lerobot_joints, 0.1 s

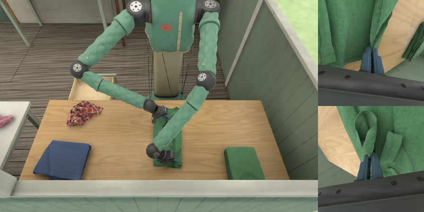R joints 67 46 -101 114 79 -33 65, 616 -33 863, 2 66 -75, -3 -75 -66, 5. L joints 81 -5 -123 45 79 -92 -127, 932 -3 852, 3 66 -75, 3 75 66, 3. Torso joints 814. Base. Camera 1387 -121 2116, -57 1 -82, 2 100 1
{"right_j1.pos": 66.5, "right_j2.pos": 46.2, "right_j3.pos": -101.0, "right_j4.pos": 113.7, "right_j5.pos": 79.4, "right_j6.pos": -33.1, "right_j7.pos": 64.7, "right_grip.pos": 5, "left_j1.pos": 80.6, "left_j2.pos": -4.6, "left_j3.pos": -123.3, "left_j4.pos": 45.4, "left_j5.pos": 79.5, "left_j6.pos": -92.1, "left_j7.pos": -126.8, "left_grip.pos": 3, "t1.pos": 813.7, "forward.pos": 0.0, "left.pos": 0.0, "turn_left.pos": 0.0}

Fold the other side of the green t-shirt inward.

{"right_j1.pos": 65.1, "right_j2.pos": 46.8, "right_j3.pos": -100.5, "right_j4.pos": 112.9, "right_j5.pos": 82.5, "right_j6.pos": -30.7, "right_j7.pos": 60.5, "right_grip.pos": 6, "left_j1.pos": 79.8, "left_j2.pos": -6.1, "left_j3.pos": -124.3, "left_j4.pos": 43.0, "left_j5.pos": 78.8, "left_j6.pos": -93.4, "left_j7.pos": -127.6, "left_grip.pos": 0, "t1.pos": 813.7, "forward.pos": 0.1, "left.pos": 0.0, "turn_left.pos": 0.0}
